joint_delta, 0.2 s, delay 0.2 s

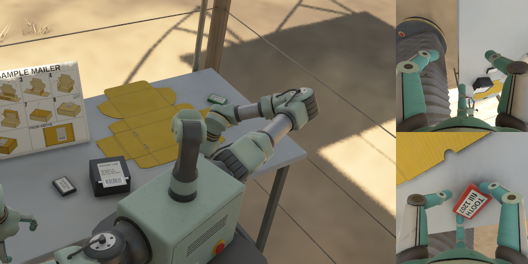R joints 21 102 -47 128 -117 62 -2, 309 -455 27, 18 6 -98, -92 -33 -19, 66, tips 0 -30 144, 43 19 146, -42 19 146. L joints 76 72 -63 136 -115 100 47, 369 257 154, 17 -29 -94, 96 26 9, 97, tips 0 56 147, 49 -28 147, -49 -28 147. Torso joints 307. Base. Camera -505 710 1291, 46 -64 -62, -75 -65 12

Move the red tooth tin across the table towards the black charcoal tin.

R515408703580458785401474t500513495i465485488m535486488 L498499499500498498500501i501500500m500500500 T501
